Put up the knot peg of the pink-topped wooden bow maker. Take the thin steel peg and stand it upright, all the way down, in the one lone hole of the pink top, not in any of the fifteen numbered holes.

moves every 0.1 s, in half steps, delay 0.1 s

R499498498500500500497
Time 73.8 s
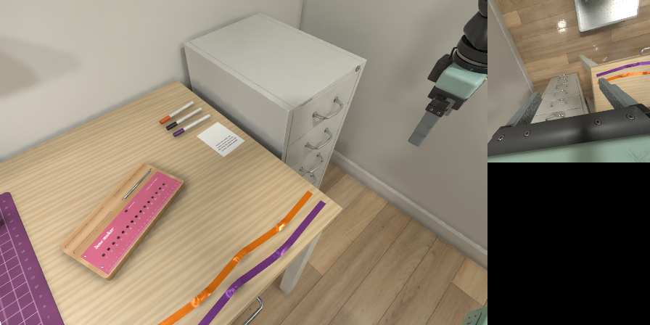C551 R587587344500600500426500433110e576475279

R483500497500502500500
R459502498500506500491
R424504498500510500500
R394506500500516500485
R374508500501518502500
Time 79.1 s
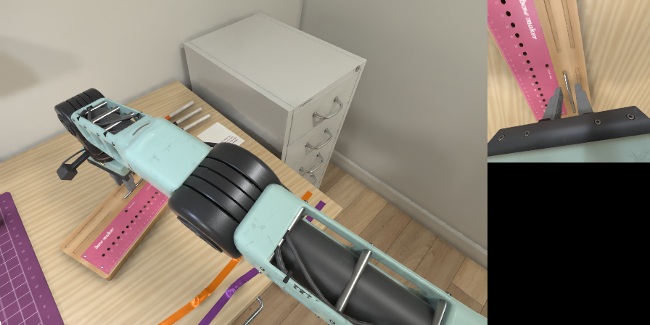C551 R426637345495600503411495545024e495565291

hold
hold
hold
hold
R502512496498500497500
R501526494497502492495
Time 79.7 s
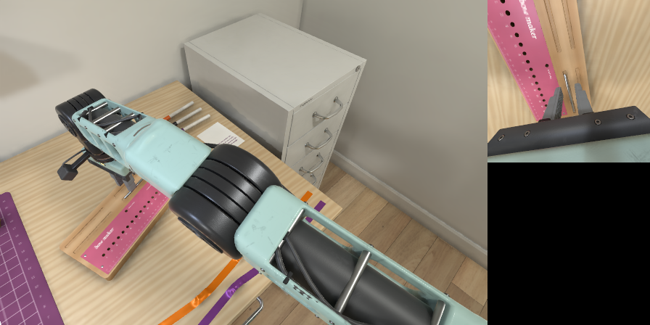C551 R426637346495600503411494545024e495566291

R502532496
R502522496499500498490
R503512498
R502508499
hold
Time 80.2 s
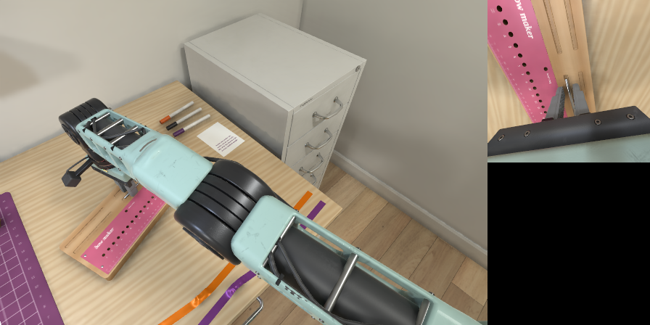C551 R426643345499600501411498545017e494575293

hold
R500500497
R500500497500500500486
hold
hold
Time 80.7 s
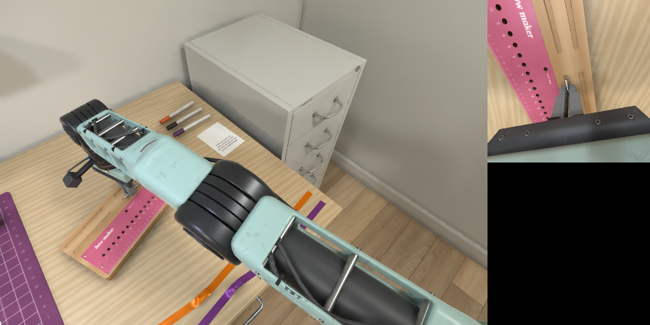C551 R426644345499600501411499545005e494575293

hold
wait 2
R500486497498500504500
R498470494493502510500
R499448486482504526500
R502440476472508540500
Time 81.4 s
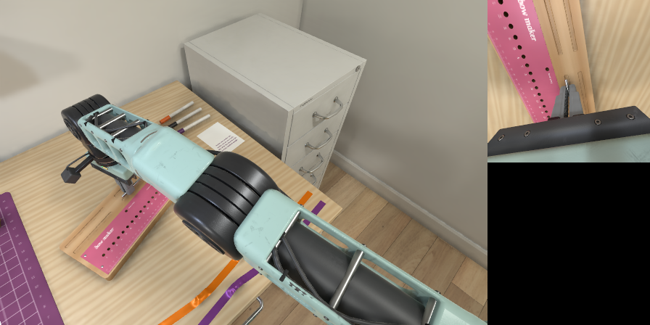C551 R426640344494600497411496546005e495571293

R505438469467510546500
R506450464465508547500
R507458465465508547500
R509462464464508549500
R507468465464508549500
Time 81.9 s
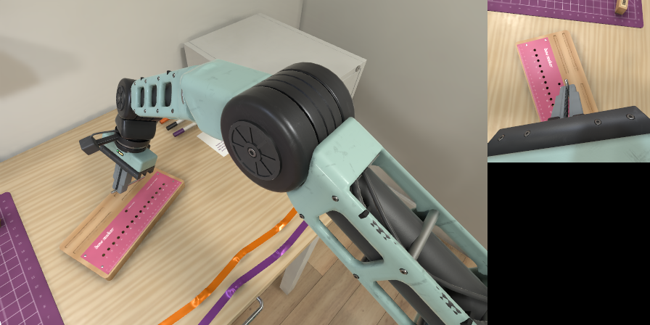C551 R427627336454584471421477557005e511545300

R509472469464508549500
R509478471464508549500
R508482474465510550500
R507488475463510551500
R508492480464508549500
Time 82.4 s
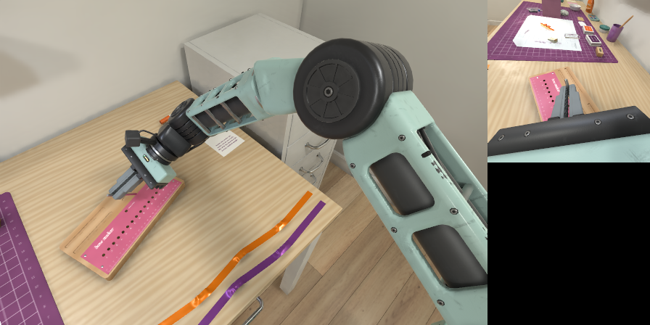C551 R429622328423545455439467572005e530545315

R505498486467508543500
R504502492473508537500
R504504495480504530500
R503506498485502521500
R502504499492502513500
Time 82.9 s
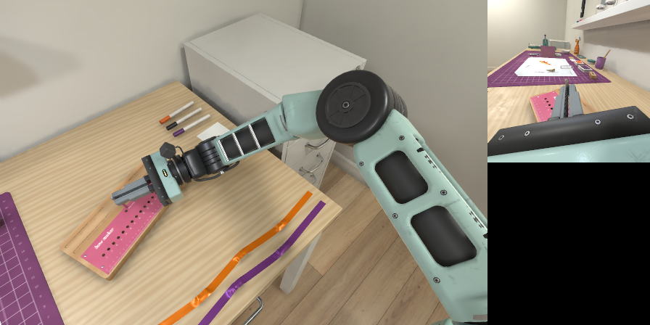C551 R430623326412506453454468583005e543564327

R500502497496502508500
hold
R499500498498500501500
hold
hold
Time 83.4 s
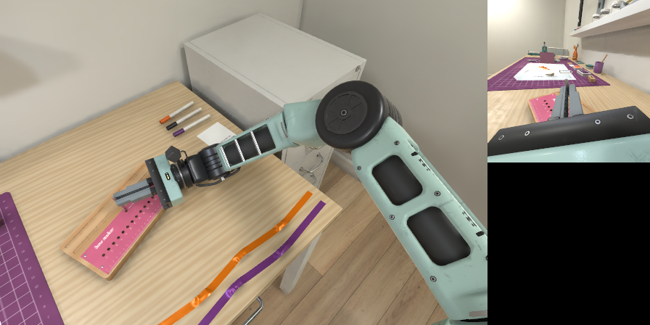C551 R430623326411500454456469584005e544569329

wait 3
R500498497
hold
hold
R500500497
R499502498
R499506498
R499506496
R501504494
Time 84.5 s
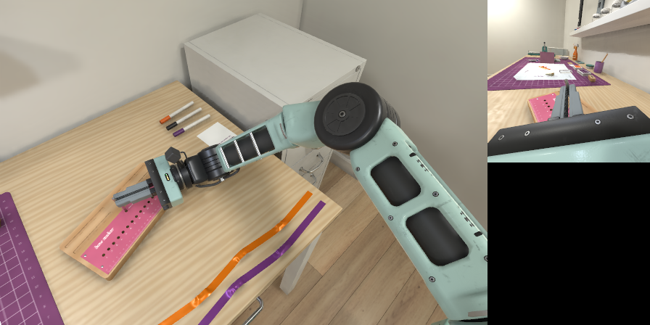C551 R430624326411500454456469584005e543570329

R502502496498502497500
R500500500494502495500
R498500504488500494500
R496498505485498493500
R495496506484500492500
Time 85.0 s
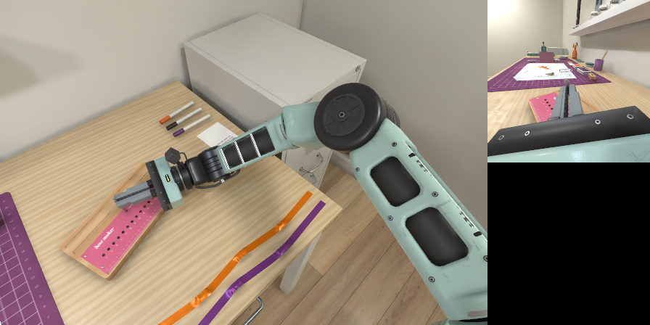C551 R430625326411500455456472586005e543570328

R495496506484500492500
R495498506484500492500
R495500506485500493500
R494500509485500493500
R494500509485500493500
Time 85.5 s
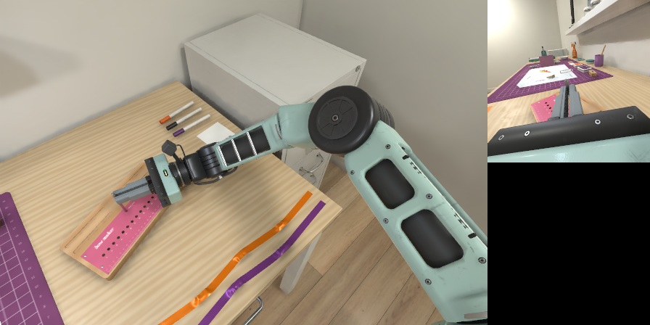C551 R428625329411500454455489588005e541571328

R495502506488500494500
R498506504492500496500
R498508501495500496500
R498510501
R499510498
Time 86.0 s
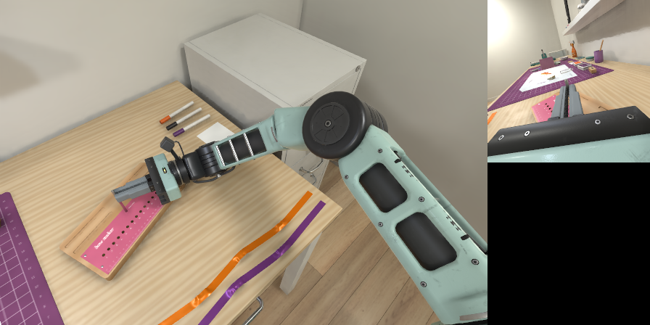C551 R427627331411500454454500589005e539573327

R502510499
hold
hold
R499500498500500500500
hold
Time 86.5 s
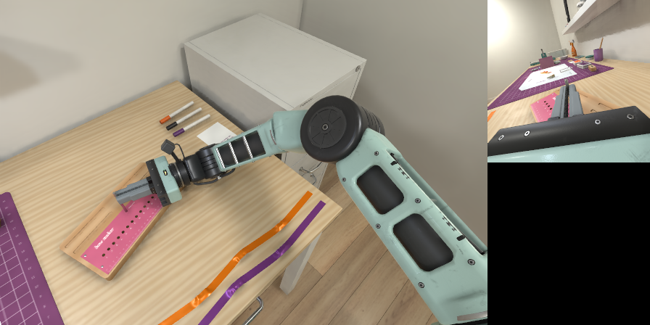C551 R427629331411500454454500589005e539575327

hold
R500500497500500500525
hold
hold
hold
hold
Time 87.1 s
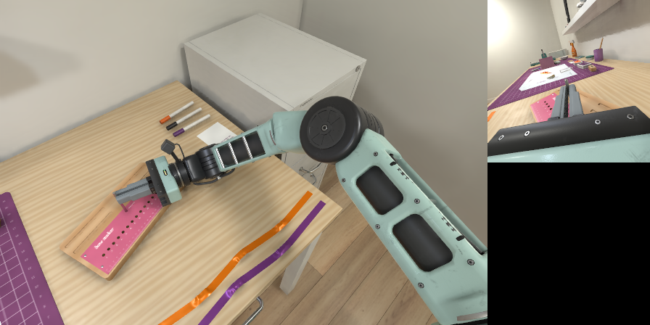C551 R427629331411500454454500589005e538575327

hold
R506494501
R515492507
R528482512
R539464516
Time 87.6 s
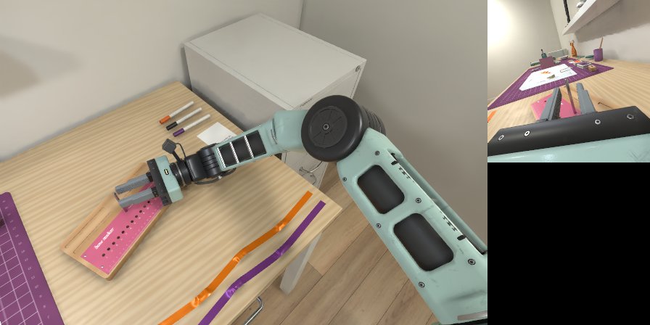C551 R428628332411500454454500589030e539574328

R543444518
R540428518
R531428515
R520442508
R511462502
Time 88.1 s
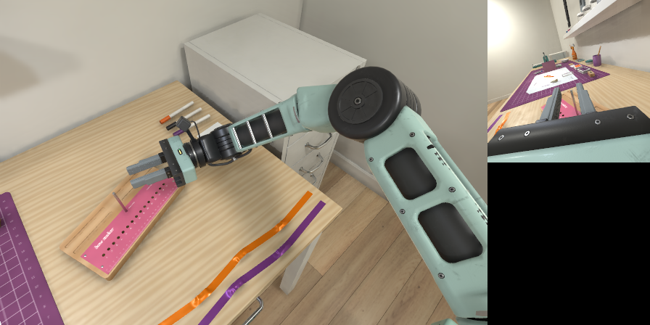C551 R438615337411500454454500589030e548562328

R504480499
hold
hold
hold
hold
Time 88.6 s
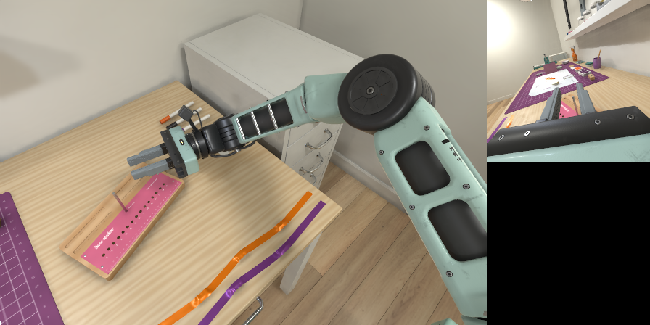C551 R439610337411500454454500589030e550559328

hold
hold
hold
hold
hold
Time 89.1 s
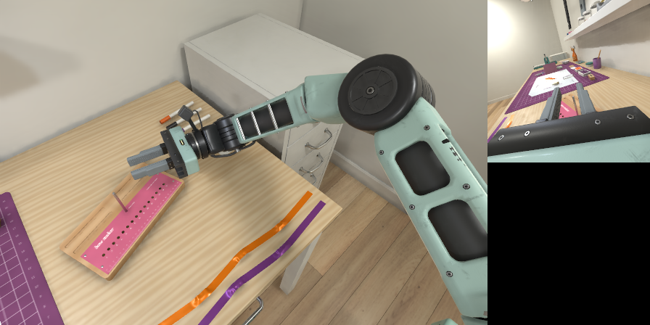C551 R439610337411500454454500589030e550559328

done
